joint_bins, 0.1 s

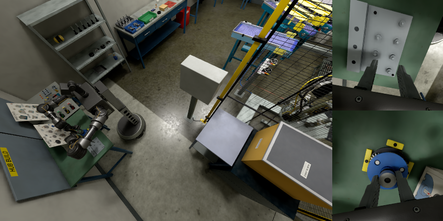R joints 99 -1 -109 102 -69 5 67, 444 -4 934, 0 0 -100, 82 57 0, 31. L joints 111 39 -119 133 -68 2 95, 401 259 976, 0 0 -100, -100 -7 0, 38. Torso joints 761. Base. Camera -130 1108 2245, -25 -35 -90, -69 71 -9

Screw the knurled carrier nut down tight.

128 129 130 128 127 128 168 44 129 128 128 128 128 129 128 89 126 128 128 128
